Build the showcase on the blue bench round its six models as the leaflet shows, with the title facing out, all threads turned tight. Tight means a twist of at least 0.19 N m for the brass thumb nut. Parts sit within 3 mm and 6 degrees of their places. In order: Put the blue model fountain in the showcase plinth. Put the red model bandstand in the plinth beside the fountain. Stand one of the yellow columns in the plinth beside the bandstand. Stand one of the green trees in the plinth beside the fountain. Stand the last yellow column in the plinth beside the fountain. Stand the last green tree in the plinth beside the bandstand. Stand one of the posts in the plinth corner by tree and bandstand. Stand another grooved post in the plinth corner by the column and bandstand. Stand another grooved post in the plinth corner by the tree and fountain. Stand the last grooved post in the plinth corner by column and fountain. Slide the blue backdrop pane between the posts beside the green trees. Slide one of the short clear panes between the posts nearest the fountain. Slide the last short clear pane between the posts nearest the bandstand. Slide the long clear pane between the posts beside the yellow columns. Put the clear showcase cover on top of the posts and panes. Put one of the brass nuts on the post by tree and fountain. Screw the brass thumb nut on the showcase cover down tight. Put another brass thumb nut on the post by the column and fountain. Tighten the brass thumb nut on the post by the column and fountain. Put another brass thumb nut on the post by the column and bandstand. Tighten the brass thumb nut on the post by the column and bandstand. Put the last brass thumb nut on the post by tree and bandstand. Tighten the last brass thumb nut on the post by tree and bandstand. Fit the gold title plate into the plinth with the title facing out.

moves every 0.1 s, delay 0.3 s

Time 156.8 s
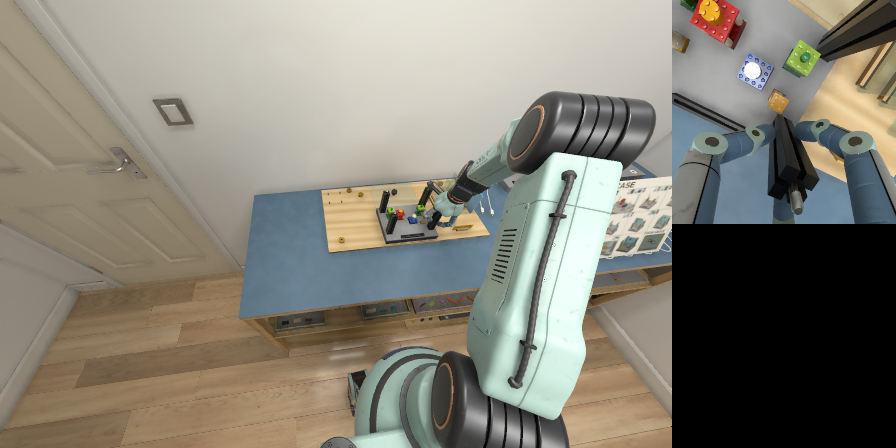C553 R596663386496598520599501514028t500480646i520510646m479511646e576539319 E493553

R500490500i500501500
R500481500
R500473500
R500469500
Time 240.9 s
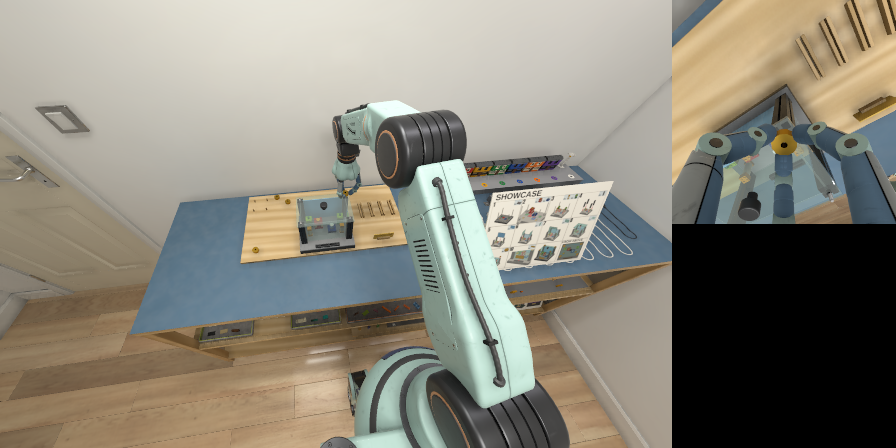C553 R510645403500600501569500428021t500482647i516509646m483510647e532548326 E493553

R500500500500444500500t500498500i501501500
R500500501499445500500
R500500500499446501500i501501501
R500500500500445501500
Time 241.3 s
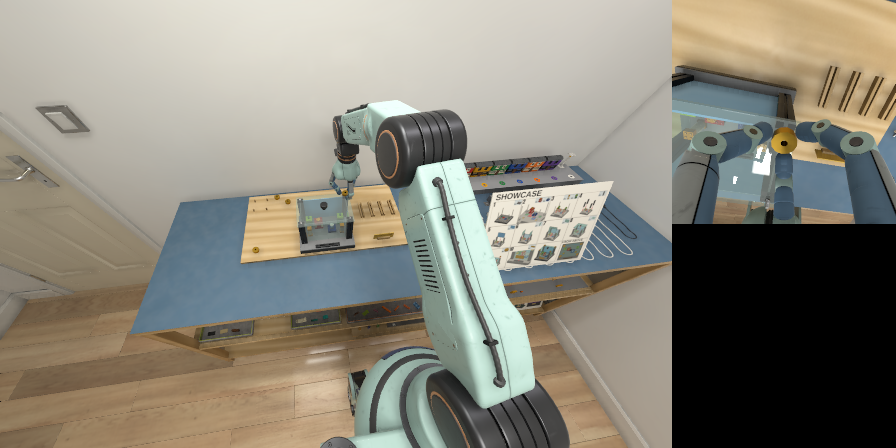C553 R510645402500600500600500503028t500478647i519511646m481511647e531547326 E493553

R500500500500445500500
R500500500500445500500
R500500500499446500500
R500500500499445500500
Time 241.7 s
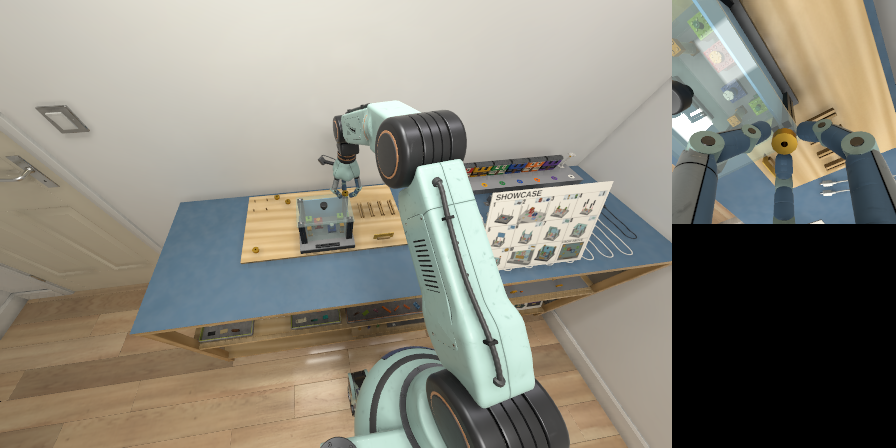C553 R510644402500600500565500576030t500477647i520512647m480511647e531548326 E493553

R500500500500444501500
R500500500500445501500
R500500500500446500500
R500500500500446500500
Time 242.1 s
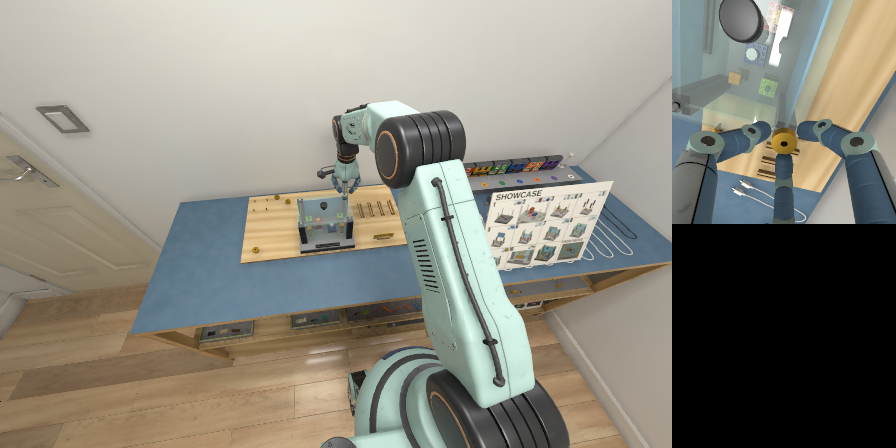C553 R510645402500600500488500599030t500477647i520512647m480511647e531548326 E493553

R500500500500444500500
R500500500500445500500
R500500500500445500500
R500500500499445500500
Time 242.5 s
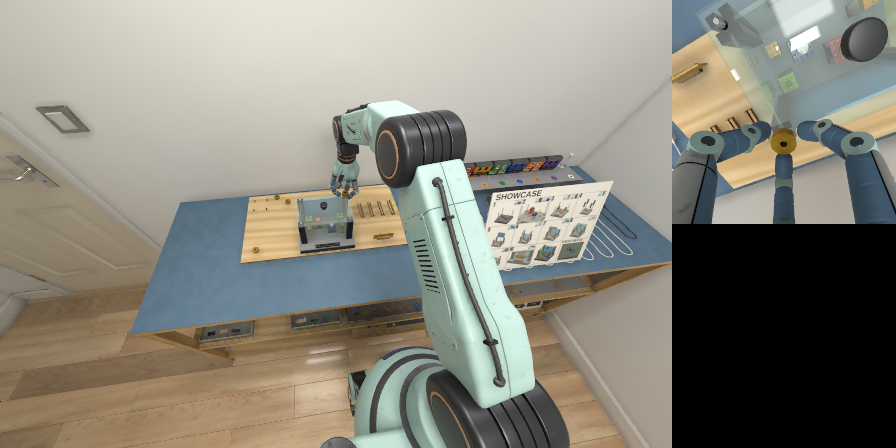C553 R510644402500600500419500559030t500477647i520512647m480511647e532547326 E493553

R500500500499445500500
R500500500500446500500
R500500500500446500500
R500500500500446500500
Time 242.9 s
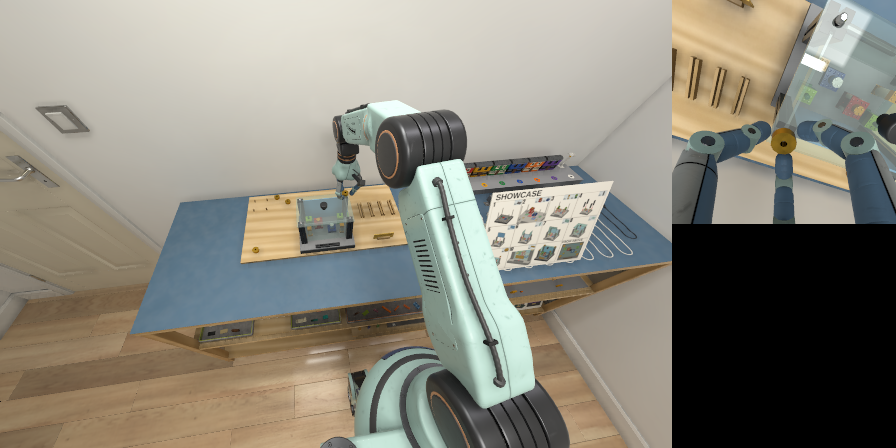C553 R510645402500600500402500479030t500477647i520512647m480511647e531548326 E493553

R500500500500445500500
R500500500500444501500
R500500500500448501500
R500500500500468500500
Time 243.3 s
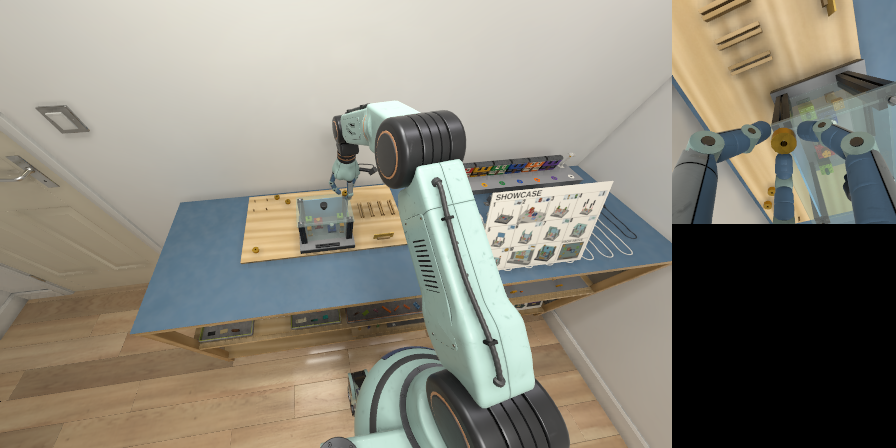C553 R510645402500600500448500415030t500477647i520512647m480511647e531548326 E493553

R500500500500489500500
hold
hold
R500500500500501500500t500505500i495497500m505497500
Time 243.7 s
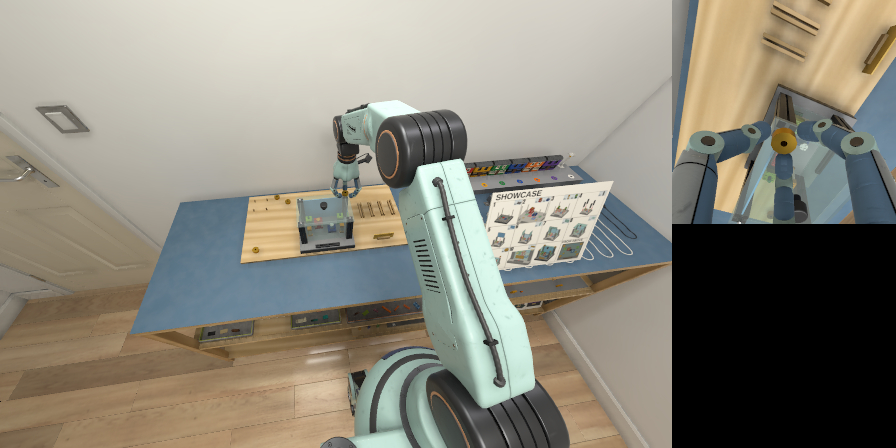C553 R510644402500600500505500400030t500477647i520512647m480511647e531548326 E493553

R500499500500503500500
R500499500500505500500t500505500i495497500
R500500500500507500500t500501500i495497500m505497500
R500500500500512500500t500504498i495497497m504498498
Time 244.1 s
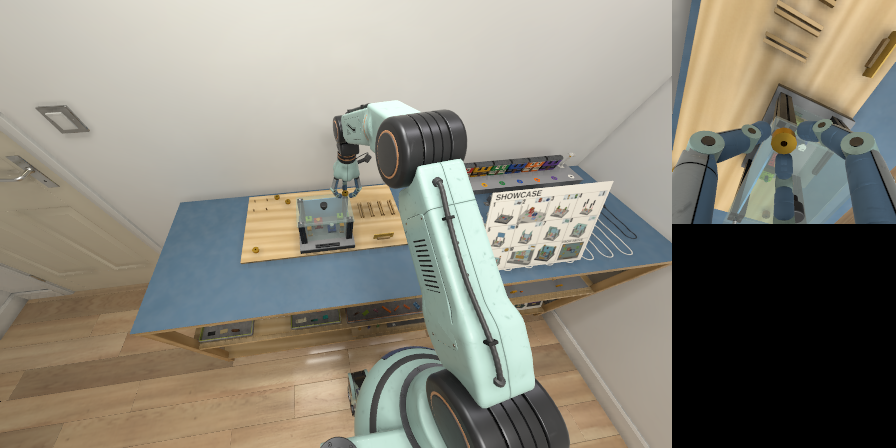C553 R510645402500600500505500400025t500480647i518511647m482510647e531547326 E493553

R500500500500520500500t500509495i488494493m511494494
R500501500500536499500t500514493i482491489m516490490
R500500500500550499500t500515493i481491489m517489489
R500499500500556500500t500514494
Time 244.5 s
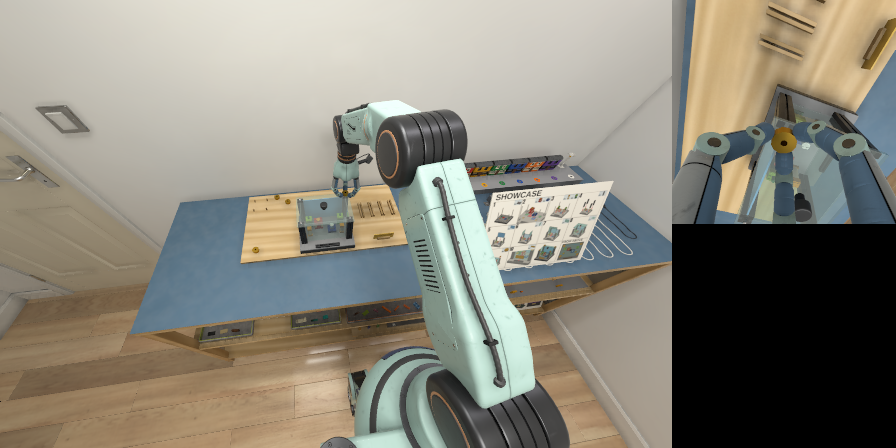C553 R510644402500600500489500401021t500481647i516508647m485509647e532547326 E493553

R500499500500556500500t500513494m517488490
R500499500500558500500i481492490
R500500500500557499500i481493490
R500500500500557499500
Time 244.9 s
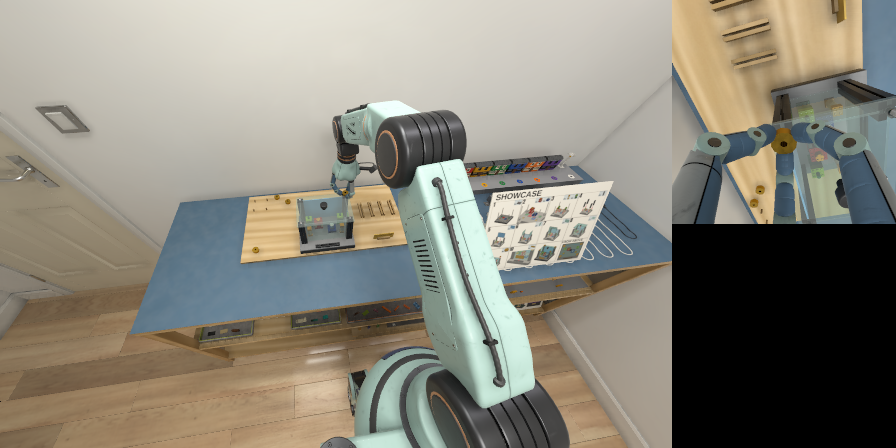C553 R510645402500600500425500434018t500483646i515508646m486509646e531548326 E493553

R500499500501558500500
R500499500501557500500
R500500500500557500500
R500500500500556500500
